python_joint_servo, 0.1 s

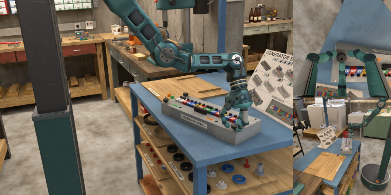R joints 3 29 55 -32 -82 -93, 533 -59 81, -2 14 -99, -8 99 15, 33, tips 0 -25 152, 22 12 152, -22 13 152. Torso joints 828. Base. Camera -8 -963 576, 20 92 -34, 97 -24 -6
arm.servo_j([0.050, 0.504, 0.967, -0.554, -1.424, -1.631])
arm.gripper.move(0.033)
arm.move_thumb(0.000, -0.025, 0.152)
arm.move_index(0.022, 0.012, 0.152)
arm.move_middle(-0.022, 0.013, 0.152)
torso.move(0.828)
base.move(0.000, 0.000, 0.000)

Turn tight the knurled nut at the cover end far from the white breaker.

arm.servo_j([0.065, 0.430, 1.092, -0.468, -1.211, -2.111])
arm.move_thumb(0.000, -0.024, 0.153)
arm.move_index(0.021, 0.012, 0.153)
arm.move_middle(-0.021, 0.013, 0.152)
